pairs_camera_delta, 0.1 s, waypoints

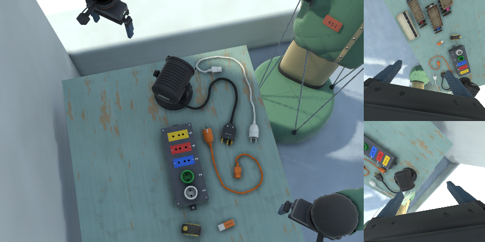R -210 -292 1175, 0 32 95, -88 -44 15, 110. L 309 256 969, 1 31 95, -89 -44 15, 110. Camera 1470, 0 -32 -95

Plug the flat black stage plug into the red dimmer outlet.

R: position x=+24 y=+17 z=+15 rotation rx=+0.1 ry=+0.0 rz=+0.0 grip=-40 | L: position x=+0 y=+0 z=+0 rotation rx=+0.0 ry=-0.1 rz=+0.0
